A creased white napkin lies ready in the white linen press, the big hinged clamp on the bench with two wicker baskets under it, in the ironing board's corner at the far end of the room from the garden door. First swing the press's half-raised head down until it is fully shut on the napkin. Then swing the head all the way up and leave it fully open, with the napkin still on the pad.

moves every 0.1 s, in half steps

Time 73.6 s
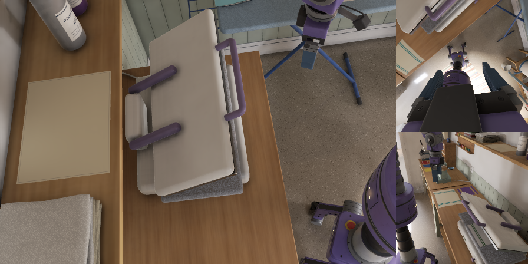C564 R549705397501600500534500594094e597619362

R503502498500500500460
R498504501500504500460
R491510504500508503460
R480522510496514505464
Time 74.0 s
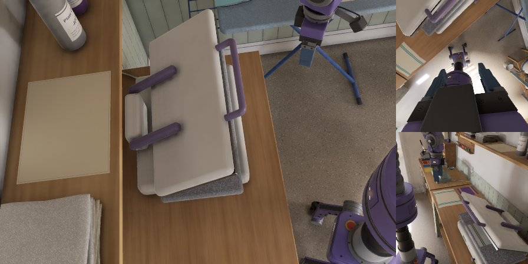C564 R547706398500600499538501592071e596620363

R471532514494522509500
R464540519493528510500
R460546520493532510500
R458548521493532510500
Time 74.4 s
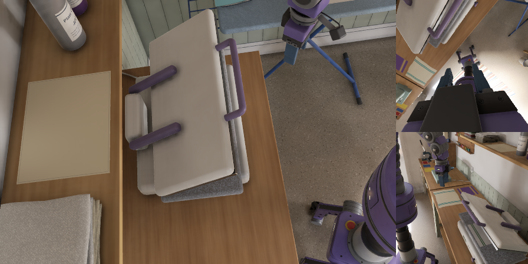C564 R538715402492600495557509582049e590625370

R457548522494532512500
R457548520492534513500
R459550518492534513500
R459550518492534513500
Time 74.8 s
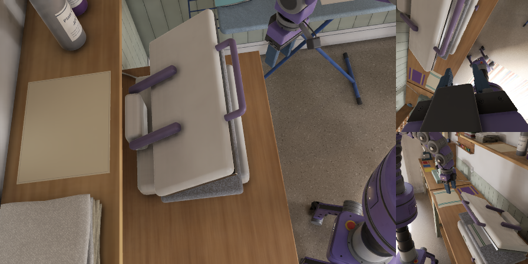C564 R528726406483598492574518565049e585632378

R458548517492534513500
R459550516494532512500
R459552516493532510500
R461552514491534512500
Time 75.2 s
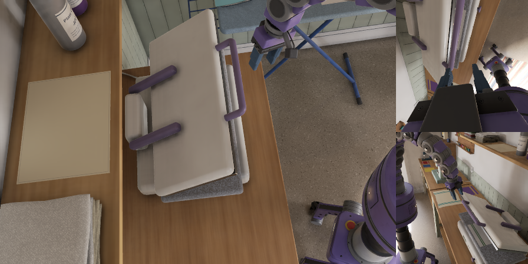C564 R518737410473596491586528543049e579640384

R462554513492534513500
R464554509494532512500
R468554507494532512500
R471548504494528509500
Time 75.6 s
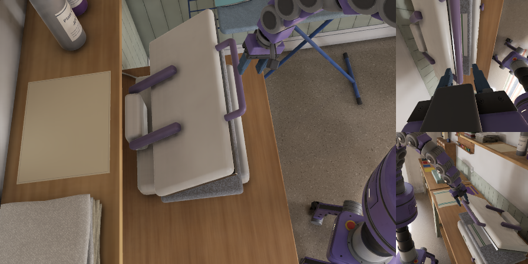C564 R510749413464593494591537520049e575648389

R478538504496522508500
R486528501498516507500
R492520499499512506500
R498512497500508503500
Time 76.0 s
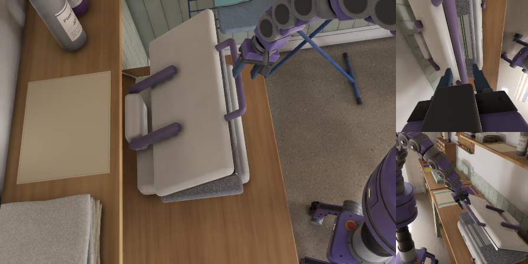C564 R507754413460591496591541509049e573653391

hold
R502502499
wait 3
R504500499
R506500498
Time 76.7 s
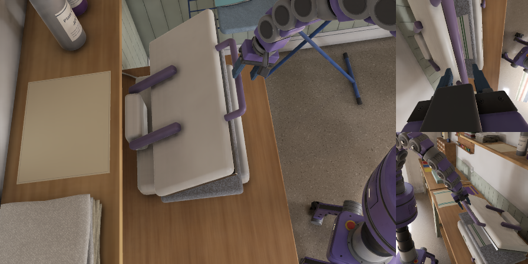C564 R507754413459591496591541509049e573653391

hold
hold
R502504499
R496516495
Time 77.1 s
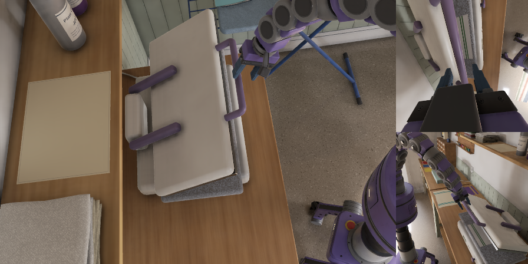C564 R507755413459591496591541509049e573654391

R490530490
R482546489
R478554491500500500484
R484544495
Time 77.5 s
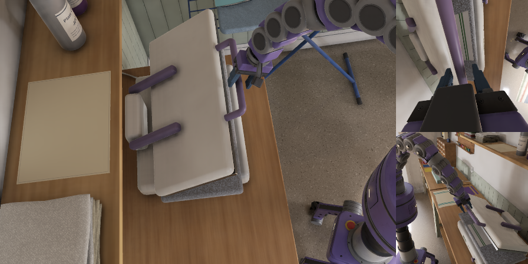C564 R502765411460592496591540509049e567660392

R490530497
R498514497
hold
hold
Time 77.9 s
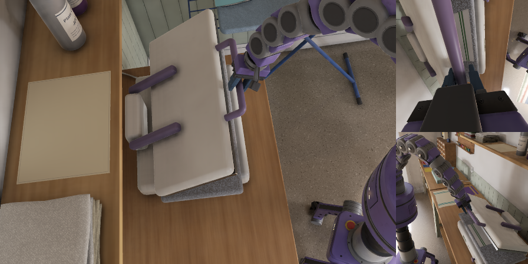C564 R501768411460591496591540509033e565663393

R503500500501500502480
hold
hold
hold
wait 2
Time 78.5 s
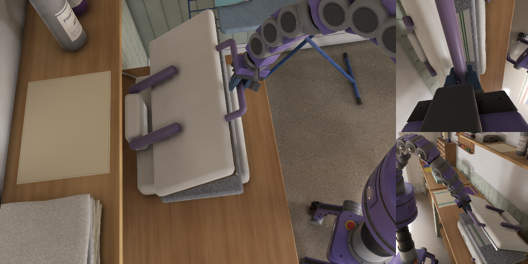C564 R501768410459591496591541509026e565663393

R511512502
R517526502
R525546504500500497500
R532564503
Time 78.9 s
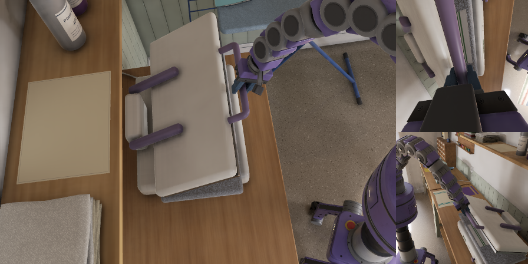C564 R504774411459591497591542509026e566667395

R536582505499500496500
R538594504499500496500
R534600505
R531602504499500496500
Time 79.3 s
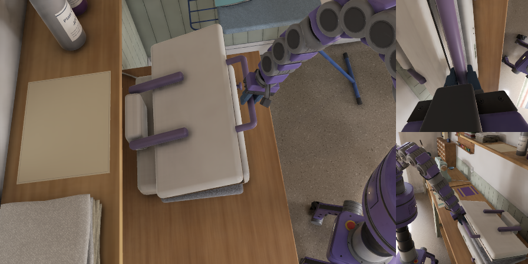C564 R510794411459591497591541509026e567681402

R524598505499500496500
R520596503501500494500
R515578504
R511564502500500497500
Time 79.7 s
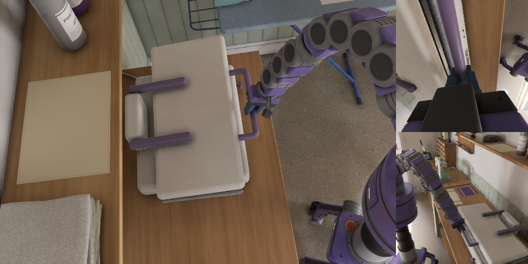C564 R512812411463593496592538509022e565698405

R508544501
R507528502
R510520503
R510516503
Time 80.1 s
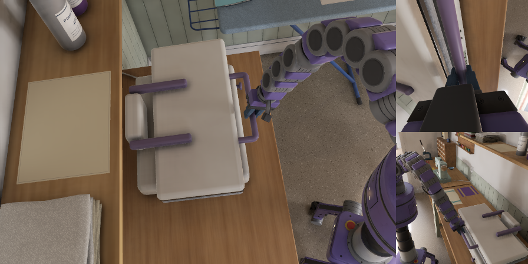C564 R511818411461592496592539509022e565705404

R510514503
R510516503
hold
hold
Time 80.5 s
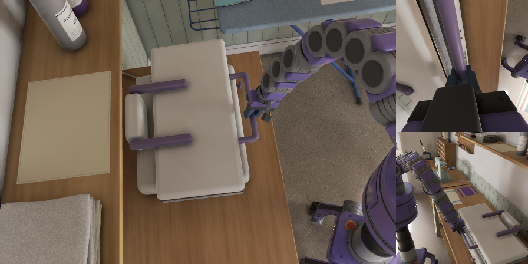C564 R511818411461592496592539509022e565705404

R510502503
R510486503
R510456503
R508424501
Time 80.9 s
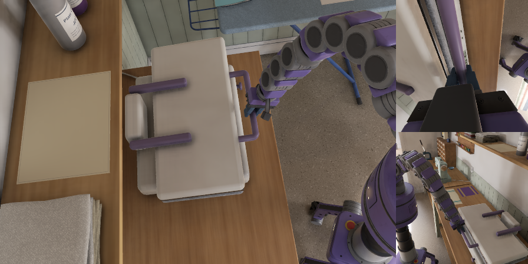C564 R512812411463593497593537509022e564700404

R504404502
R497392500498500504500
R490388500
R483388498499500506500
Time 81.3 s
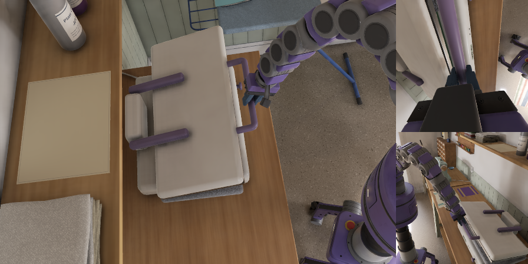C564 R510791411464593496593537509022e566681401

R476392498
R469392496
R462392496
R456396495
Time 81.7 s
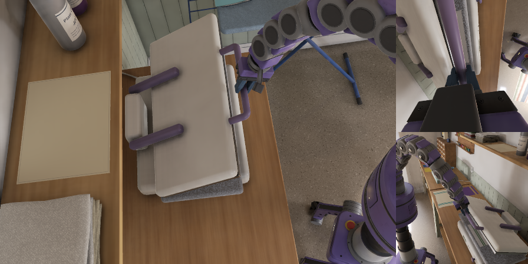C564 R504769411464593496593536509022e565665394

R449400496500500507500
R444402495
R437404492502502509500
R432410493503502508500
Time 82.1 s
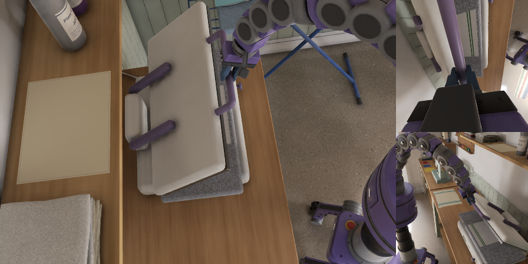C564 R493749410463593495592537509022e562654386

R427416492
R421420492
R418426491
R416432491502502509500
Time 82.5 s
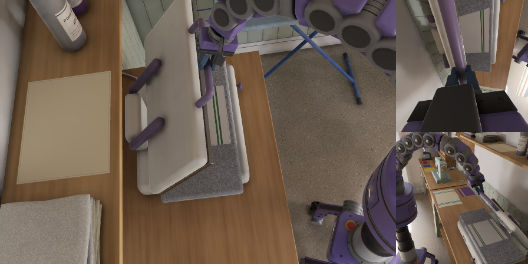C564 R478732409463593495592537509022e554650382

R421444492
R434458492
R451474494
R464484495
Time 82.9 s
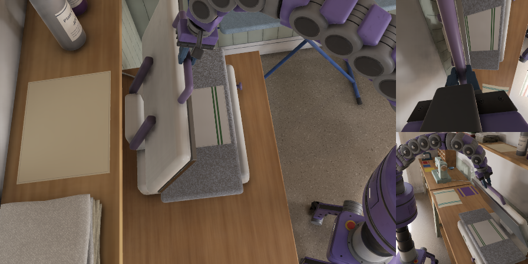C564 R467723408462592496592539509022e547652381

R474492495
R478494497
R478494497
R478496497
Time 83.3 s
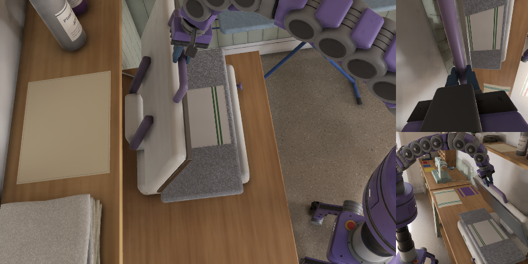C564 R464721407462592495592539509022e544654381

hold
hold
R489502498
R486500498
R483498498
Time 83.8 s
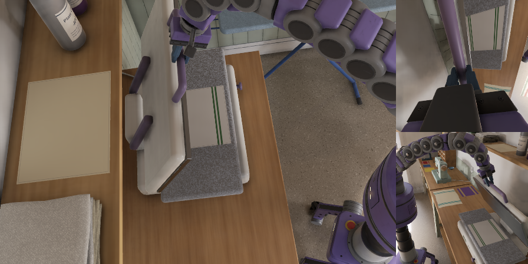C564 R464721407461592496592539509022e544655382

R480496497
R499506498
hold
R500506497500500500500
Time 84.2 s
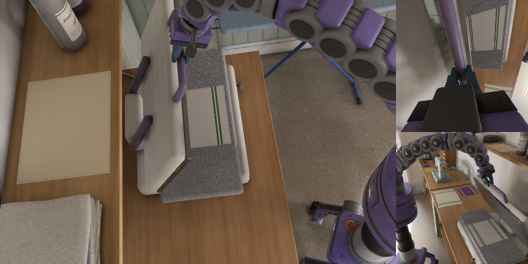C564 R464721407460592496591540509022e545654381

hold
R498504497
hold
R499506498501500502540
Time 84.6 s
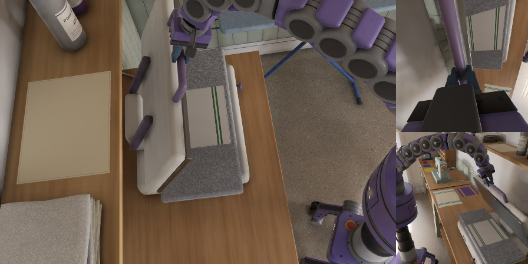C564 R464721407460592496591540509022e545653381

R502504499500500503540
R504502499500500500540
R506500498500500500540
R512490499500500500540
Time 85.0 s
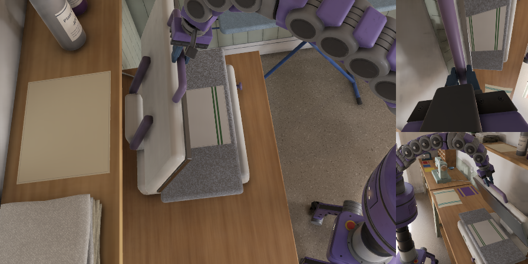C564 R464721407459591496591541509027e546652381

R517474500500500500540
R531460502500500500540
R550450503500500500535
R571450504
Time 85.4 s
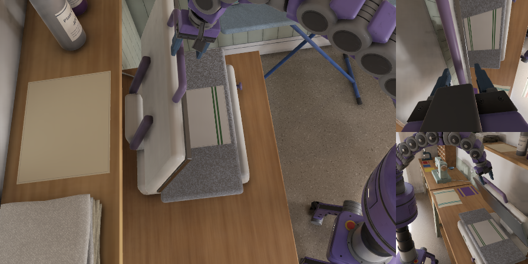C564 R471714408459591497591541508063e553645379

R587462510
R594476512
R592488513
R584494509
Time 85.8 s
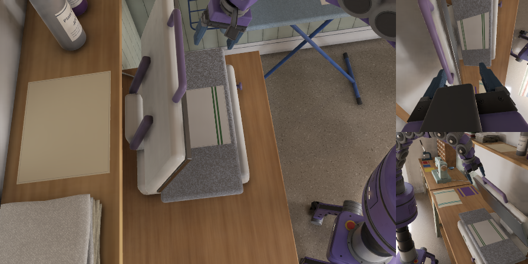C564 R490708409458591497590542509080e569635378

R570498507
R553498508499500498500
R536502505
R520500503
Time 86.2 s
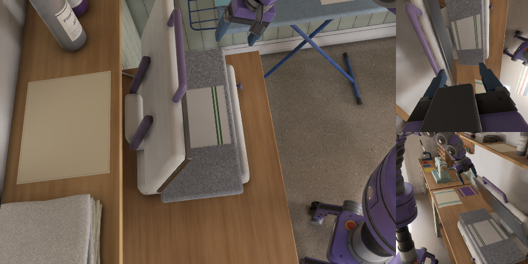C564 R502708411459591496591541508080e578631378

R508498501
hold
hold
hold
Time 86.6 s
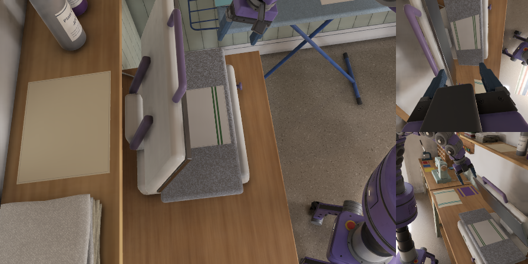C564 R502708411459591496591541508080e579631379

hold
hold
hold
hold
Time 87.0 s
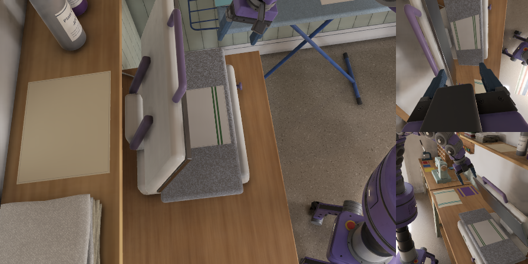C564 R502708411459591496591541508080e579631378

done
